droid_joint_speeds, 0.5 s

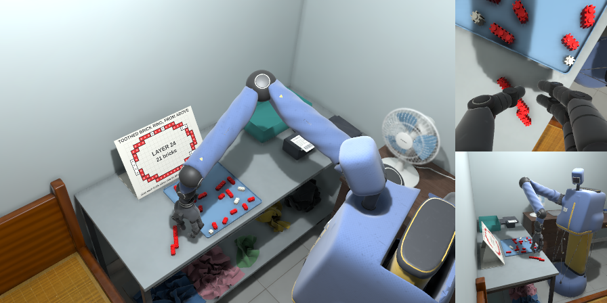R joints 114 2 -121 103 -56 15 2, 676 137 835, 2 -1 -100, -99 -12 -2, 22, tips 0 -23 176, 15 22 178, -15 22 178. Torso joints 596. Base. Camera -61 921 2320, 41 -59 -69, -80 -60 3

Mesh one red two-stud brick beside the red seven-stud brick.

[0.02, 0.41, -0.08, 0.21, -0.03, -0.09, 0.37, 0.86, 0.000, 0.000, 0.000, 0.000, 0.000, 0.000, 0.000, 0.000, 0.000, -0.001, 0.000, 0.000, 0.000]
